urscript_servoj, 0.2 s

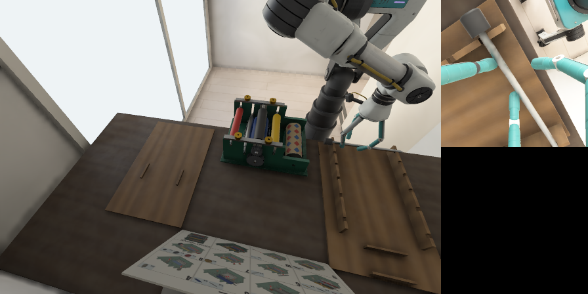R joints 107 19 -118 117 -89 64 155, 349 9 48, 0 0 -100, -49 87 0, 52, tips 0 -32 199, 28 16 199, -28 16 200. Torso joints 316. Base. Camera 928 -336 644, -61 -17 -77, -22 97 -4
servoj([1.8753, 0.3370, -2.0613, 2.0466, -1.5473, 1.1114, 2.7032])
rq_move(179)
set_thumb([0.000, -0.032, 0.199])
set_index([0.028, 0.016, 0.199])
set_middle([-0.028, 0.016, 0.200])
set_torso([0.316])
set_base([0.000, 0.000, 0.0000])

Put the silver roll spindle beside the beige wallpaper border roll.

rq_move(193)
set_index([0.014, 0.008, 0.198])
set_middle([-0.027, 0.016, 0.200])
